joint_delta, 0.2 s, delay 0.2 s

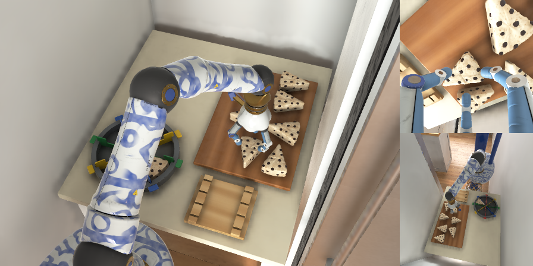R joints -1 53 -32 81 31 55 24, 577 -177 77, -1 0 -100, 46 -89 -1, 57, tips 0 -36 146, 32 18 147, -31 18 146. Torso joints 575. Base. Camera -169 -293 1167, 54 20 -82, 30 -95 -3

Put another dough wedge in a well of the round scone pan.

R502508505498503492497506t500497500i503502500m497502500 B500500500
